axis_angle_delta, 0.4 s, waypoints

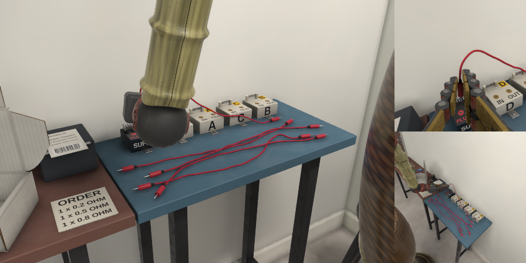R 679 107 895, 88 -42 -22, -47 -86 -19, 9. Camera 29 509 1179, 67 -59 -44, -66 -75 -1

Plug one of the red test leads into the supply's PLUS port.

position: 1.7 0.9 -3.3; rotation: -0.77 -0.39 0.50 19.4; gripper: 0.0
